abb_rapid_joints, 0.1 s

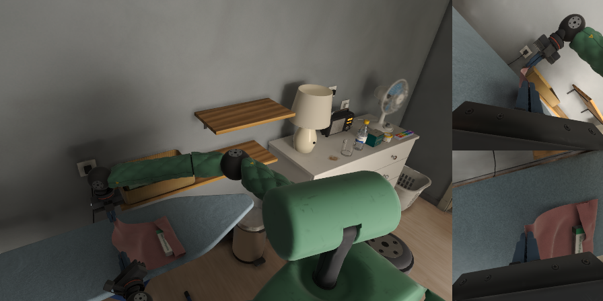R joints 90 -4 -96 64 -89 86 69, 832 281 98, -1 -5 -100, 0 -100 5, 2. L joints 48 70 -86 139 -41 -72 -40, 629 290 96, 100 -1 0, -1 -79 61, 2. Torso joints 723. Base. Camera -119 344 975, 72 -45 -53, -50 -86 4
T_ROB_R: MoveAbsJ [89.6,-4.4,-96.3,64.3,-88.7,86.3,68.7], vmax, fine, tool0;
T_ROB_R: g_MoveTo 1.8;
T_ROB_L: MoveAbsJ [48.0,69.9,-86.0,138.6,-41.2,-72.3,-39.9], vmax, fine, tool0;
T_ROB_L: g_MoveTo 1.8;
Set_torso [723.1];
Set_base [0.0,0.0,0.0];

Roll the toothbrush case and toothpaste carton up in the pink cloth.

T_ROB_R: MoveAbsJ [88.9,-6.5,-97.3,62.0,-89.5,86.0,68.6], vmax, fine, tool0;
T_ROB_R: g_MoveTo 0.1;
T_ROB_L: MoveAbsJ [46.2,70.9,-85.6,137.2,-42.8,-70.8,-32.7], vmax, fine, tool0;
T_ROB_L: g_MoveTo 0.0;
